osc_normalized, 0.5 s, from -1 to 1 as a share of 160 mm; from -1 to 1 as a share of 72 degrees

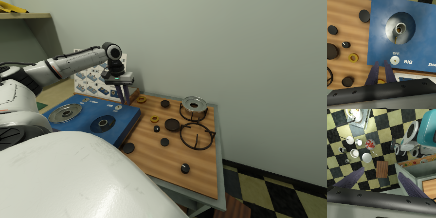R 220 -381 211, 0 0 -100, 0 100 0, 128. L 371 532 143, 0 1 -100, -62 79 1, 20. Base. Head 40 41. Camera 134 54 518, 57 48 -66, 64 -76 0

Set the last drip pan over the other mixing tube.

[0.000, 0.000, 0.000, 0.000, 0.000, 0.000, -1.00, 0.555, -0.489, 0.011, 0.000, 0.000, 0.000, 0.68, 0.000, 0.000, 0.000, 0.000, 0.000]
